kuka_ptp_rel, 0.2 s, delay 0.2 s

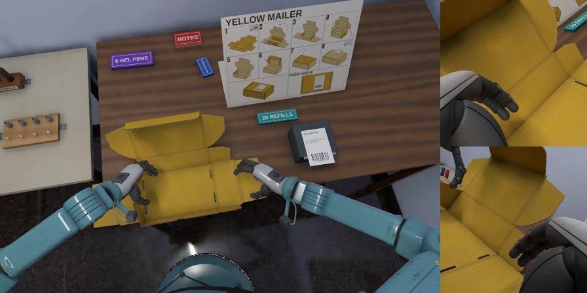R joints 35 68 -75 109 30 0 51, 397 -207 842, 7 49 -87, 87 40 30, 68, tips 15 5 125, 21 88 125, 4 88 126. L joints 41 39 -61 116 34 -60 56, 423 67 884, -13 -31 -94, -95 31 3, 67, tips 15 -6 124, 21 -88 126, 4 -88 126. Torso joints 349. Base. Camera 209 -88 1736, 33 -7 -94, -17 -99 1

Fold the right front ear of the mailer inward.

R: PTP_REL {A1 -16.91, A2 -0.18, A3 13.18, A4 2.97, A5 1.49, A6 0.61, A7 1.25}
L: PTP_REL {A1 -3.34, A2 -5.57, A3 -1.39, A4 -3.46, A5 -11.02, A6 -3.10, A7 6.25}
L: GRIP(67.1)
